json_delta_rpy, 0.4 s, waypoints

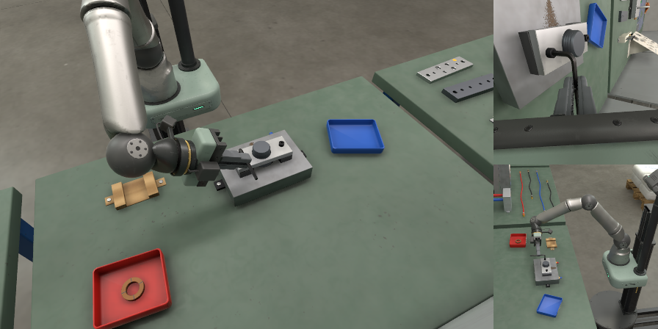R 615 105 972, 0 87 -50, 0 50 87, 5. Camera 990 -27 1443, -59 22 -77, 39 92 -4

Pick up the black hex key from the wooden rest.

{"arm": {"position": {"x": 0.0, "y": 0.0, "z": -1.8}, "rotation": {"roll": -0.1, "pitch": -0.1, "yaw": 0.0}, "grip": 0.16}}
